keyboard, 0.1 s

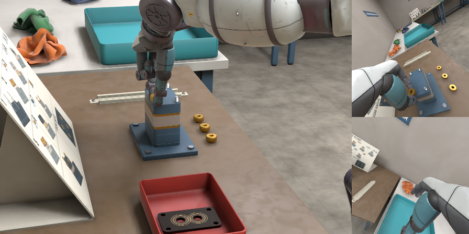R 57 140 1794, 0 100 0, -99 0 -13, 119, tips 21 -14 152, 30 130 154, 6 130 155. L -40 450 1143, -1 100 0, 40 1 -92, 8, tips 21 -37 153, 24 -76 155, 9 -55 79. Camera 585, 0 40 92, 100 -1 0

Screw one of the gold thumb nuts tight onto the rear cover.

L> w1 e9 x8
